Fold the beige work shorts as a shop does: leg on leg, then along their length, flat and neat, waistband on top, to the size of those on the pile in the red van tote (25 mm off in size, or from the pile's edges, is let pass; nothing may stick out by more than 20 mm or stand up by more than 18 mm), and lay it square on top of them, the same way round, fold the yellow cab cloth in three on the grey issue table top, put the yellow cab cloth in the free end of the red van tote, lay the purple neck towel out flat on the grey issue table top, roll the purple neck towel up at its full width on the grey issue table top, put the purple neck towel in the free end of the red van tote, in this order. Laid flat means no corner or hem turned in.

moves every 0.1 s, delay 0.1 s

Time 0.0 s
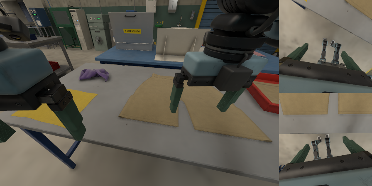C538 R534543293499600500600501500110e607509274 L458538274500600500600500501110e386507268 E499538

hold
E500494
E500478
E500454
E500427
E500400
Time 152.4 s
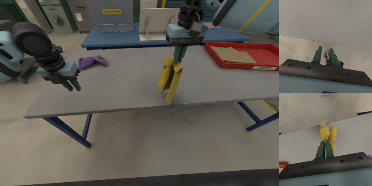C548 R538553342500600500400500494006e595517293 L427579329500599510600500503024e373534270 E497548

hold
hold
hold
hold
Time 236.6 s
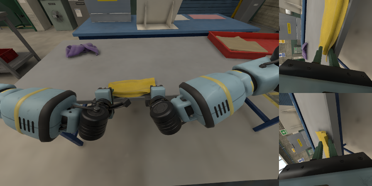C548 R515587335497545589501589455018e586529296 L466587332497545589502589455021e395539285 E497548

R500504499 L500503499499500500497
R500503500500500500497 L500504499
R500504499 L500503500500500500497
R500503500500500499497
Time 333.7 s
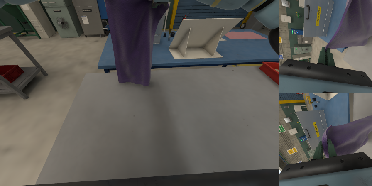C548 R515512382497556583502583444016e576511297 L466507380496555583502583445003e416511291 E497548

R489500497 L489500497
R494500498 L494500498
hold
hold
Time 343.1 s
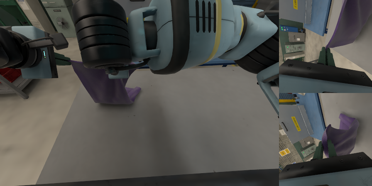C548 R485546333497562578502578438016e563518300 L436545331497562578502578438003e368531263 E497548

R502500506 L503499506 B493503500
R503500508 L503500508 B493504500
R503501509 L503501509 B492504500
R503500510 L503500510 B491504500
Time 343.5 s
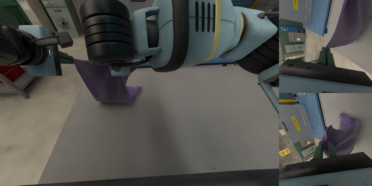C548 R486546336497562578502578438016e565518301 L437545334497562578502578438003e369531265 E497548

R504499510 L504500510 B489504500
R505499511 L505499511 B488505500
R505500512 L505500512 B488505500
R505500513 L505500513 B488506500
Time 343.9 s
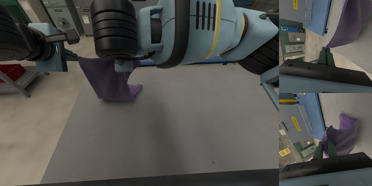C548 R488546341497562578502579438016e567519301 L439545339497562578502578438003e372531269 E497548

R505500514 L505500514 B487506500
R505500514 L506499514 B486506500
R505500514 L506500514 B485506500
R506500515 L506500515 B485507500
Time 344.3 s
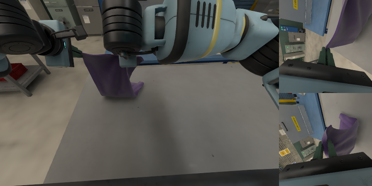C548 R491546346497562578502578438016e569520301 L441545345497562578502578438003e375531273 E497548

R506500516 L506500516 B485507500
R505499516 L505500516 B484507500
R506499516 L506500516 B484507500
R506499516 L506499515 B484507500
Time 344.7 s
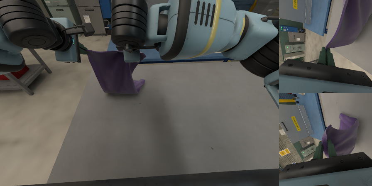C548 R493546353497562578502578438016e571521301 L444545352497562578502578438003e379531276 E497548

R506500516 L506500515e511496509 B484507500
R506501516 L506501516 B485507500
R506500515 L507499515501500500500 B485507500
R505499515 L506499515 B485507500
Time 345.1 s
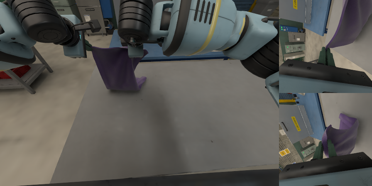C548 R496546360497562578502578438016e573522301 L447545358497562578502578438003e383530280 E497548

R505500515 L505500515 B485506500
R505500514 L505500515 B486506500
R506500514 L506500514 B486506500
R506500514 L505500513 B487506500
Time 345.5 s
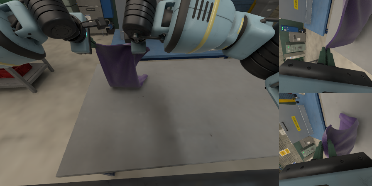C548 R498545366497562578502578438016e573522301 L449545365497562579502579438003e387530283 E497548

R504500512 L505500512 B488506500
R504500512 L504500511 B488505500
R504500511 L504501511 B489505500
R504500510 L504500510 B490504500
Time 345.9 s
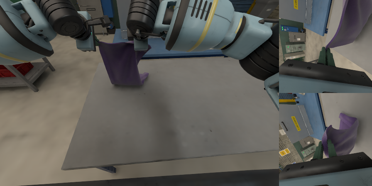C548 R500546372497562578502578438016e574523301 L451545370497562578502579438003e391530286 E497548

R503500509 L504500509 B491504500
R503500508 L503500508 B492503500
R503500507 L502500507 B494503500
R503500506 L502500506 B495503500
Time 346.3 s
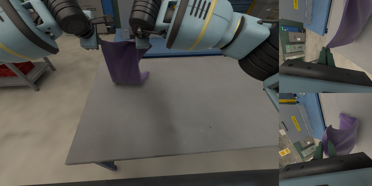C548 R502546375497562578502578438016e573524301 L452545373497562578503579438003e394530287 E497548

R502500505 L502500505 B495502500
R500500503 L501500504 B496501500
R501499502
L501500501 B499501500
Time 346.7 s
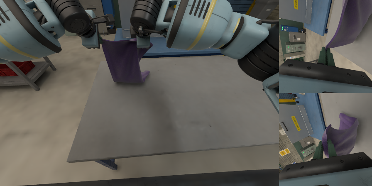C548 R502546377497562578502578438016e573524301 L453545375497562579503579438003e396531288 E497548

hold
hold
hold
hold
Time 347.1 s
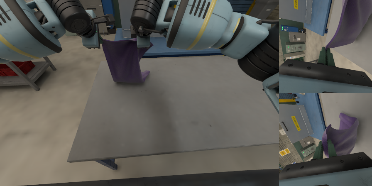C548 R503545377497562578502578438016e573524301 L453545375497562579503579438003e396531288 E497548

hold
hold
hold
R500505494 L500505494
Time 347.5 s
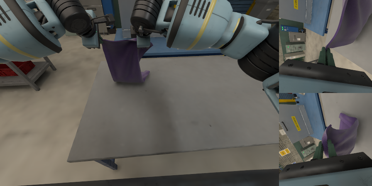C548 R503545377497562578502578438016e573524301 L453545375497562579503579438003e396531288 E497548

R500511488 L500511488
R501515483 L500516483499500500500
R501517480499500500500 L501518480
R501520477 L501521477
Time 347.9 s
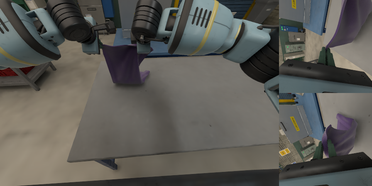C548 R503550372497562579502579438016e575525301 L453550370497562578503578438003e393533287 E497548

R501522475499500500500 L501522476499500500500
R500524472 L501524474
R501526471499500500500 L501526471499500500500
R501527470 L501529469e489511492
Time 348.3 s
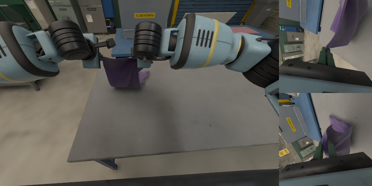C548 R503560361497563578502578437016e579529301 L453559359497563578502578437003e388537284 E497548

R501529469498500500500 L501529469498500500500e489510492
R502530468 L501530469e492512493
R502530468498500499500 L501531468498500500500e492513493
R502530468 L501531468
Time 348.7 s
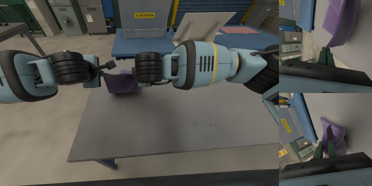C548 R503572347497564577502577436016e582535301 L454572346497564577502577436003e383542280 E497548

R501530468499500500500 L501530468498500500500
R501529468499500500500 L502530468
R502530469498500500500 L502530469
R502528470e495515500 L501529470499500500500
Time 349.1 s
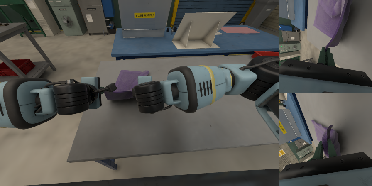C548 R504585334497565576503576435016e582542301 L454585332497565576502576435003e381549278 E497548

R502527471e495511501 L501527471
R501526472499500500500e491503502 L502526472499500499500
R502524474e488494503 L502524474
R502521477e486490503 L501521476
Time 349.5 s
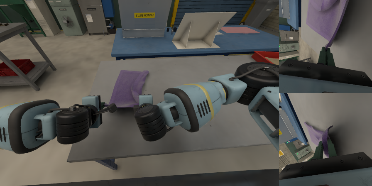C548 R504597321497566575502575434016e579547301 L455596320497566575503575434003e380556275 E497548

R502520479e486493503 L501520478
R501516482e484495502 L501517482
R501513486e486493502 L501514487
R501507492e492495501 L501508493
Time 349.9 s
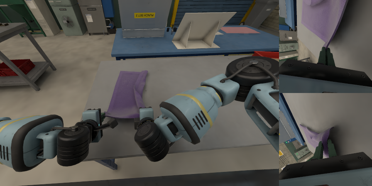C548 R504604313497566575502575434016e573543303 L455604311497566575503575434003e380563274 E497548

R500503497
hold
hold
hold
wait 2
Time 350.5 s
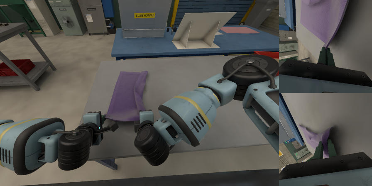C548 R504606312497566575502575434016e571542303 L455606310497566575503575434003e381564274 E497548

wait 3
R501503497499502500500e495499500 L500504498498501500500
R501506494498504500500e491498501 L500507496495502500500
R500508491498505500500e485497501 L500510495493502500500
R501510489497506499500e486502501 L501512494492503500500
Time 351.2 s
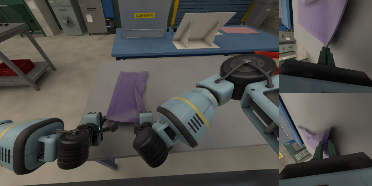C548 R505607310499567574500574433016e569542303 L455608309499569572501572431003e380564273 E497548

R501511487496505499500e486499501 L501513493491504500500
R502511486495504500500e487496500 L501513493492504500500
R501508487496502500500e491498500 L501510494493504500500
R501506489496500500500e498502500 L501508495495504500500
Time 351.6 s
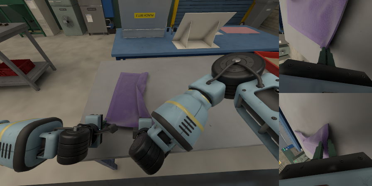C548 R505612304505571570496570429016e563541304 L456613306502577563497563423003e379564272 E497548

R501504494 L501505497497502500500
L500502499
hold
hold
hold
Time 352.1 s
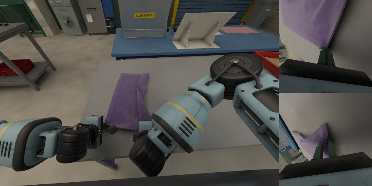C548 R505613302504573568496568427016e562542304 L456615305504580560495560420003e378563271 E497548

R500496503500500500524
R499493507
R499494506
R500497501
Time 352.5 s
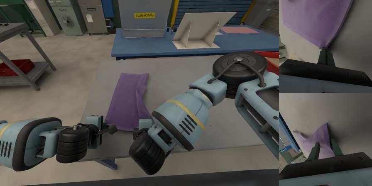C548 R505611304504573568496568427040e563541304 L456615305504580560495561421003e378563271 E497548

R500496494
R499492488
R501484487496500500500
R504476491492500501500
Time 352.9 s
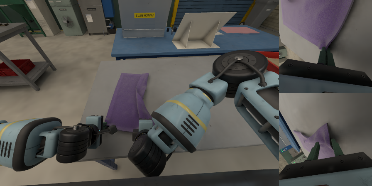C548 R505609301504574567496568426040e562540304 L456615305504580560496561421003e378563271 E497548

R509469500488501501500
R511467507486501500500
R507478507491500500500
R502492503
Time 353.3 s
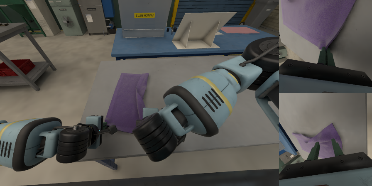C548 R508596301503584554494554416040e573532302 L456615305504580560495561421003e378563271 E497548

hold
R500500500500500500500
hold
R500500500500499500510
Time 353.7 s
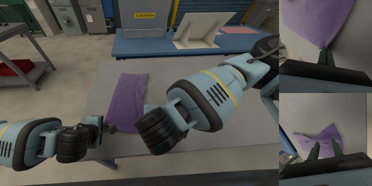C548 R509595301503585553495553416040e576530302 L456615305504580560495561421003e378563271 E497548

R500499503499498500500
R501497505498496499500
R502495507498494499500
R502495508498493500500
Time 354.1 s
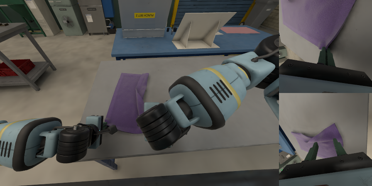C548 R509594303502586552499552414050e578530301 L456615305504580560495561421003e378563271 E497548

R502495509497493499500
R501494509497492499500e513491496
R501494510497491499500
R502494510496491499500
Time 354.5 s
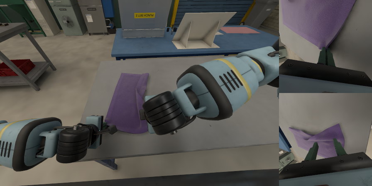C548 R510592306497588548509548413050e584527299 L456615305504580560496561421003e378563271 E497548

R502493511496490499500
R502493512496489499500
R502494512496489499500
R501494512495489499500
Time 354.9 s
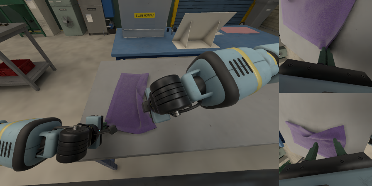C548 R511589311491590542524543413050e590525297 L456615305504580560495561421003e378563271 E497548

R501494513495488499500
R500495513496488498500
R500496513496488498500
R498497513495487499500
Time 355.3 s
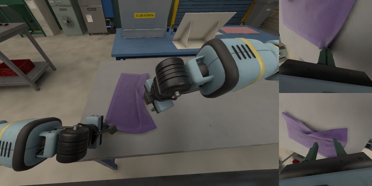C548 R511586317487593533540536416050e595525295 L456615305503580560495561421003e378563271 E497548

R498498514495487499500
R498499514496486498500
R497500514498486496500
R497500515501486494500
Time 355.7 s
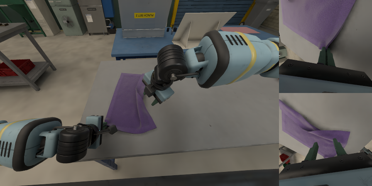C548 R510586323483596524557529423050e595526295 L456615305503580560495561421003e378563271 E497548

R497500515502486494500
R497500515502486494500
R497501515502486494500e489495503
R497501515502485494500
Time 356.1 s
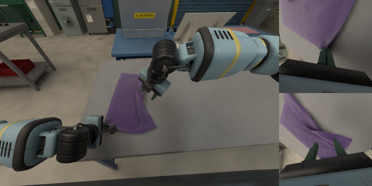C548 R509586329487597523574525437050e591526297 L456615305503580560495561421003e378563271 E497548

R497500515502486494500
R497501515501486494500
R496501515501487495500
R497502515501487495500
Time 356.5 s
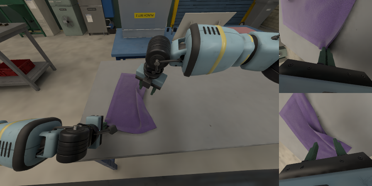C548 R508586336491597522587519455050e586525298 L456615305503580560495561421003e378563271 E497548

R497502514502487495500
R497502514502488495500
R497502514502488495500
R497502513501488495500
